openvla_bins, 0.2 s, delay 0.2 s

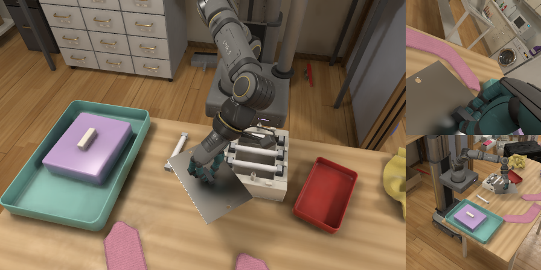R 10 87 664, 1 65 76, -88 36 -30, 7, tips 12 29 104, 18 48 106, 3 50 105. Base. Camera 689, -1 -66 -75

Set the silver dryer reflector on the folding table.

116 155 141 127 117 115 0 128 128 128 128 128 128 128 128 128 128 128 128
